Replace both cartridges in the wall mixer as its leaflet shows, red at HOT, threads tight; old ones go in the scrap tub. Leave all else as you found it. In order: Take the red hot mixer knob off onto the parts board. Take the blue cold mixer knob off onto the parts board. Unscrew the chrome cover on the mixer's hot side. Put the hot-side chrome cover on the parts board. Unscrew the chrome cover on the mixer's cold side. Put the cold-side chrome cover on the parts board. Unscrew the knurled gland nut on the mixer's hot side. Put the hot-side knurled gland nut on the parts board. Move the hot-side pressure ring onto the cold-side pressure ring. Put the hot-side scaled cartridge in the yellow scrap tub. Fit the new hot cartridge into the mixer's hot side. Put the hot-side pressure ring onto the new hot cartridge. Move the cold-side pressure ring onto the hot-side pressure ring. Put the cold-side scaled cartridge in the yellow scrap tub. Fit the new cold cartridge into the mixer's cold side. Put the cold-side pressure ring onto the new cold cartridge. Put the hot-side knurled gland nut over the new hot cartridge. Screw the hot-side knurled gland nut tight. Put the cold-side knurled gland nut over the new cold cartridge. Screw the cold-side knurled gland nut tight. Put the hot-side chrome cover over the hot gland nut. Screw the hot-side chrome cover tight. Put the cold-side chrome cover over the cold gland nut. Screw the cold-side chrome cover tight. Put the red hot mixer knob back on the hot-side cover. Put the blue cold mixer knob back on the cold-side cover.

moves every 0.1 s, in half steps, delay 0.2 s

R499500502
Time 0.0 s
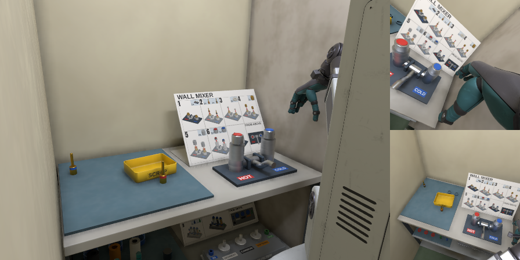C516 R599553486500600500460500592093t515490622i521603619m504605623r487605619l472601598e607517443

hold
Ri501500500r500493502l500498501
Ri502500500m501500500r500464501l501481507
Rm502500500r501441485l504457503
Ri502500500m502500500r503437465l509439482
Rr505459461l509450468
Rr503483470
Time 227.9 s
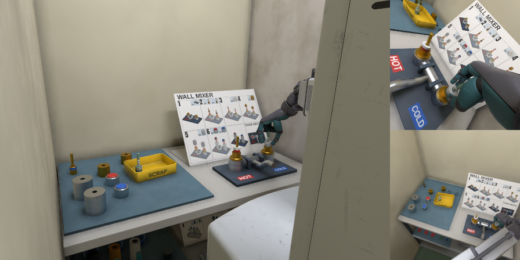C516 R575584499500600500417500556026t515528622i523570623m506568623r491531578l482532570e593532463

Rt500499500i500497500m500496500
Ri500497500m500501500
hold
Ri500497500
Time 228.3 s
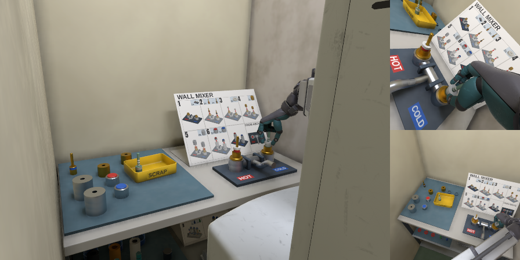C516 R575584499500600500417500556023t515527622i523566623m506566623r491531578l481532570e593531463

Rt500505499i500501500m500496499r500500499l501500500
Rt501507499i500500499m500495499r501499496l502500497
Rt500506499i500501500l502499496
R499498502r500499496
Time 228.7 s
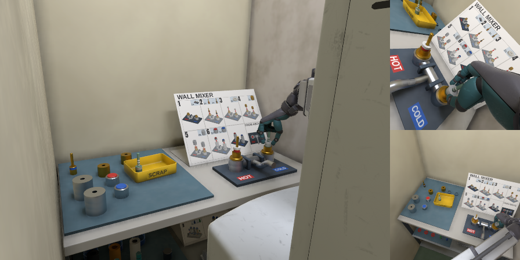C516 R575584499500600500417500556022t515528622i523565623m506566623r491531578l482532570e593531463

R499484502m500496499r500499496l501499497
R499466502i500499500m500495499r500499496l501500497
R500450500t500505499r500499496
R498444499i500498500r500499496l501500498
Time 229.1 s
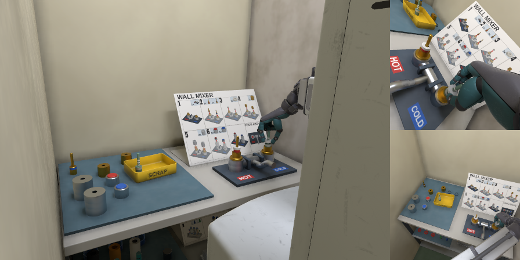C516 R575582499500600500417500557021t515530622i524566623m506566623r492530574l483531565e593530463

R496442500m500495498
R487448494r500500497l500500499
R462460481t500506498
R435476469
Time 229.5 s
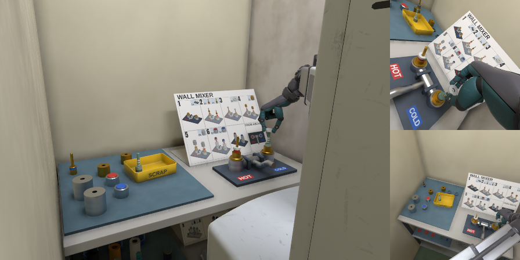C516 R574568498500600500417500557020t516529622i524564623m506565623r492529570l483530562e592519462

R415494459r500500498
R406510451
R404516450
R409516453
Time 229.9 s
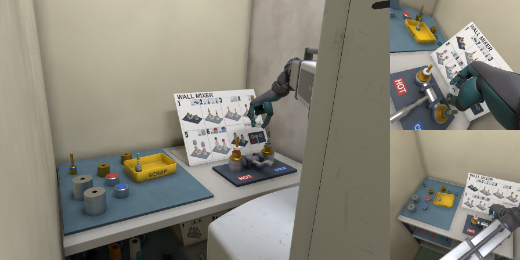C516 R558566490500600500418500557020t516530622i524565623m506565623r492529569l483531562e578517453

R429512466
R453508478
R477504491
R492502497
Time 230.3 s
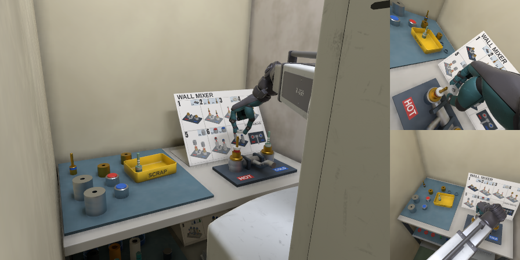C516 R543569482501600500418501557020t516530622i524565623m506565623r492529569l483531562e566519445

hold
hold
R501512498
R501522498
R502530501
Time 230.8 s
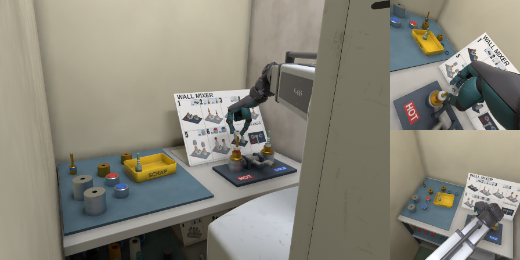C516 R542569482500600500418500557020t516530622i524565623m506565623r492529569l483531562e565520444

R501532503
R499532502t499505498r499500498l501500500
R500532500
R500526500
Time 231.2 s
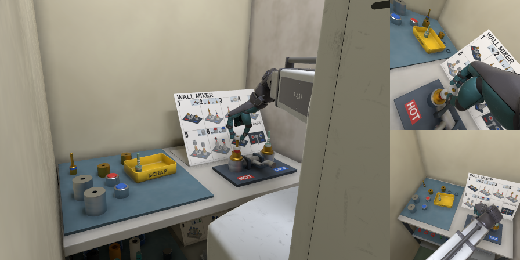C516 R542575482500600500417500557020t516530622i524565623m506565623r492529569l483531562e565524444

R500520500
R499514502
R501512503500502500500
hold
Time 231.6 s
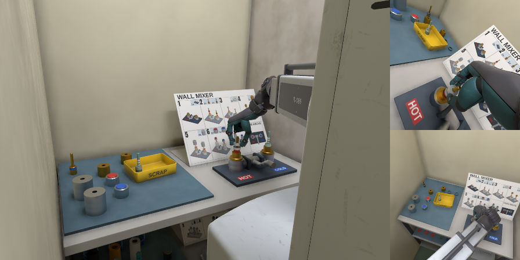C516 R542580481500600500417500556020t515529621i524564623m506565623r492529568l483530561e565528444

hold
hold
hold
Rt500504500m500496499r500500499
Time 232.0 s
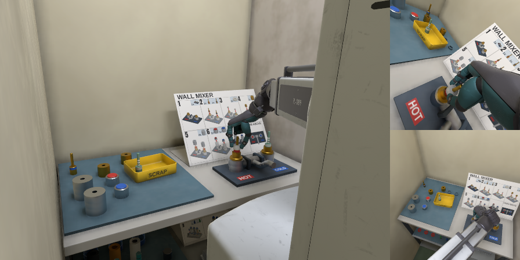C516 R542582481500600500418500557020t515529621i524564623m506565623r492529568l483530561e565530444

Rt500501500m500499500l501500500
R499498502t500499500i500501500m500501500r499500500l499500500
Rr499500500l500500501
Ri500502500m500501500r499500500l500500501
R500498500t500499500i500502500m500501500r501500500l501500500
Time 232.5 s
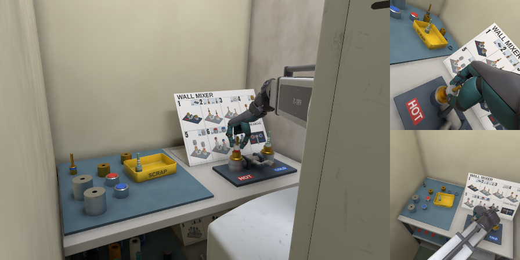C516 R542582482500600500418500557022t515528622i524564623m506566623r492529568l482530561e565529444

R500486500t500497500i500504500m500503500
R499468502t500495500i500506500m500506500r500501502l501501502
R499446502r499501504
R502434501t500499500i500501500m500501499r499502505l501500505
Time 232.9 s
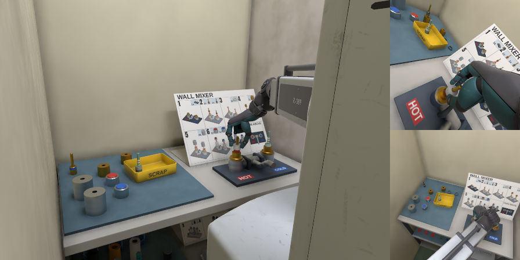C516 R542580481500600500418500557025t515527622i524567623m506568623r492529569l482530561e565528444

R512440507r500502504l500500505
R527454517i500499500r500501503l500500505
R552474530r500501502
R574490541r500500502l500501502
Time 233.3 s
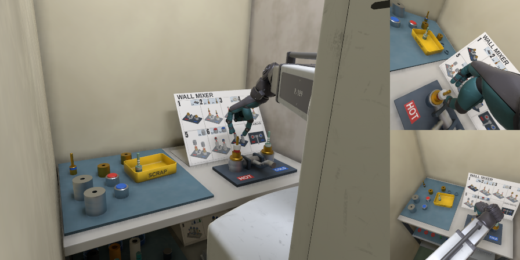C516 R543568482500600500418500557032t515524622i524571623m506571623r491531574l482531565e566518444

R585502548r500500502l500501502
R587510549l500501502
R585512548l500501502
R577512543
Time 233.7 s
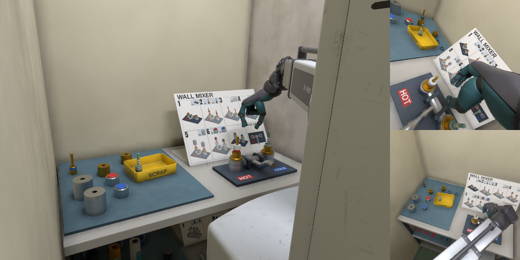C516 R557565489500600500418500557031t515524622i524570623m506571622r491532577l482531568e578516452

R558510531
R538506521
R519502512
hold
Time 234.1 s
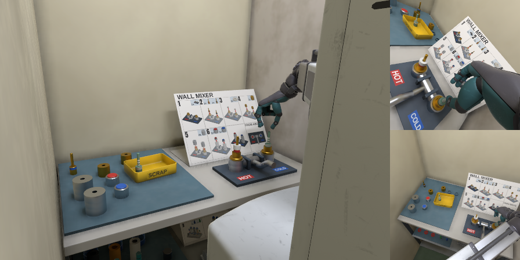C516 R573567497499600500418500557031t515524622i524570623m506571622r491532578l482532570e591518461

hold
hold
R499512502
R499524502
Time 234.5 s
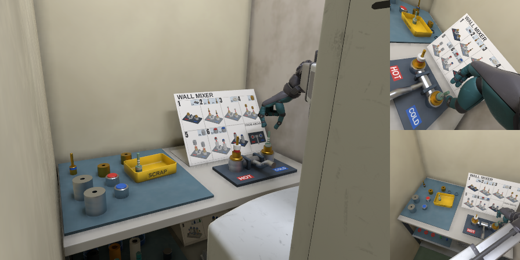C516 R575567499500600500418500557031t515524622i524570623m506571622r491532578l482532570e593518462

R499534502
R499540502
R500546500
R500546500t500501500i500499500m500499500
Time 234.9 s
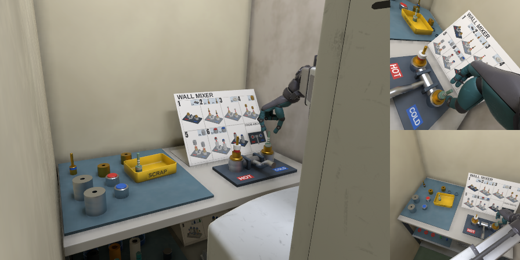C516 R575574499500600500418500557031t515524622i524570623m506571622r491532578l482532570e593523462

R499544502t500504500i500496500m500496500
R499540502i500499500m500499500
R499532502t500500501
R499520502t500502500i500498500m500498500
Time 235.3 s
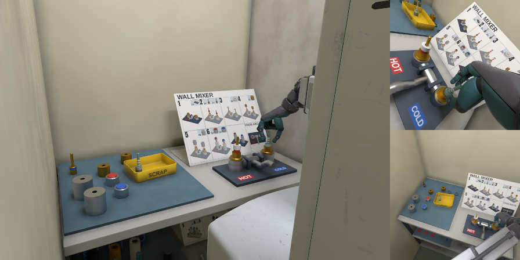C516 R575582499500600500418500557027t515526622i524568623m506568622r491532578l482532570e594529462

R498510499t500504499
Rt500502500i500499500m500500501
Rt500501500i500499500m500501500
R499500502t500505499i500497499m500498499r500499498l501500500
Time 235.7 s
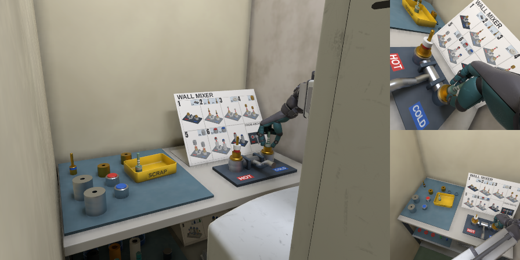C516 R575586499500600500418500557022t515529622i524567623m506567623r491532578l482532570e593533462

Rt500501500i500499500m500498500r500499500l501500501
Rt500503500i500496500m500496500r500500501
Rt500498501i500498501m500496501
Rt500499500i500496500m500495500
Ri500495499m500501500r500500499
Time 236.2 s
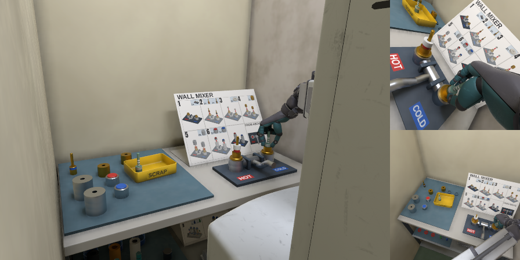C516 R575586499500600500418500557020t515531622i524565623m506566623r491531578l482532570e593533462

Ri500495499
Rt500502499i500499500m500498499
Rt501508498i499498500m500494499r500499498l500500499
Rt501509497i499497499m500493498r500499496l501499497
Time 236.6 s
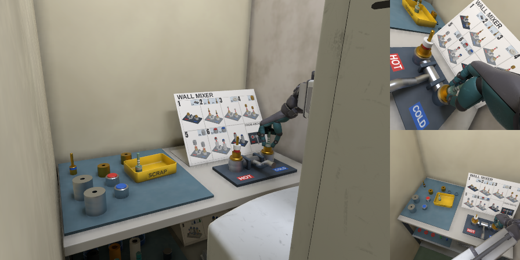C516 R575586499500600500418500557019t515529622i524561623m506565623r491531579l482532570e593533462

Rt501508498m500495499l502499496
Rt501508498i499496499r500499496l502499496
R499492502t501509498i499495499m499494498r500499496l502500496
R499476502r500499496l501499496
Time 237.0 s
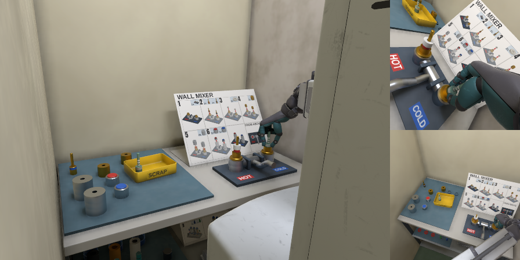C516 R575586499500600500418500557017t515530621i524561623m507563623r492531576l482531568e593533462

R497456501r500499496l501499496
R491440499r500499496l501499496
R473440495t501511497i499494499m500494498r500499496
R447452491t501512496m500493497r500499496
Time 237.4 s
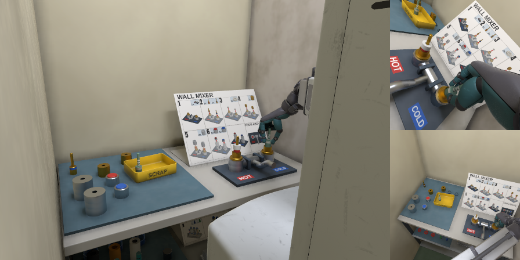C516 R575580499500600500418500557016t515530622i524561623m506563623r492529572l484530562e593526462

R419472487t501513495i499493498r500499496l500501499
R402490484r500499496l500501499
R391504482m500493497r500500496
R389510481i499494499l500501499
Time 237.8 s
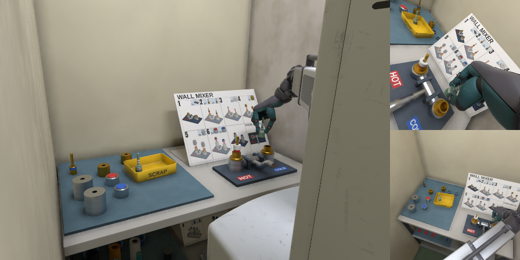C516 R562571497500600500418500557016t515531622i524560622m506562623r492528568l484530559e580521459

R391512482
R392512480
R391512482t500513496r500500497
R391514482
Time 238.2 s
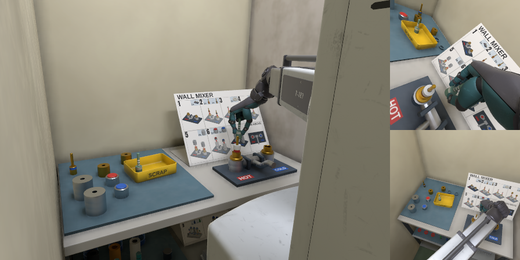C516 R539573493501600500418501557016t515531621i524560622m506563623r492528566l483531557e560522455

R391514482
R392512480
R392512480
R391512479
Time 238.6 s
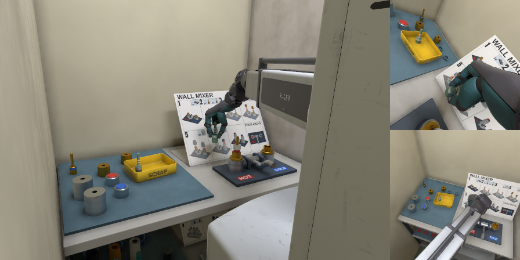C516 R519575489501600500418501557016t514530622i524560622m506563623r492528564l483531557e546524452

R391512482
R391512482
R396516482
R400520483
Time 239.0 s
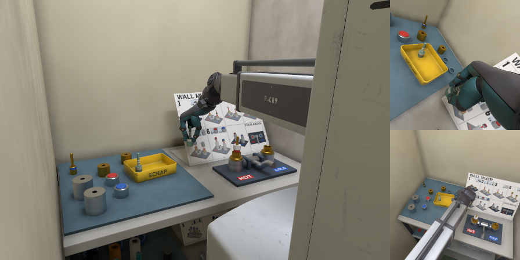C516 R496578485501600500418501557016t514530622i524560622m506563623r492528564l483531557e527526448

R418522484t503513496i499495499
R445524490
R473520498
R490510501
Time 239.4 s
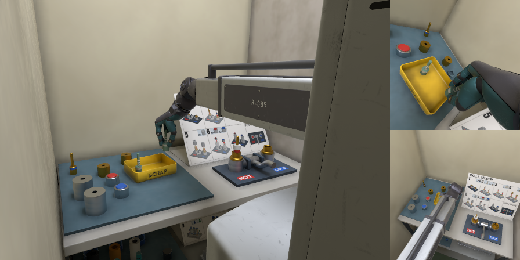C516 R474583481501600500418501557016t514530622i524560622m506562623r492528564l483531557e508531446

hold
hold
hold
hold
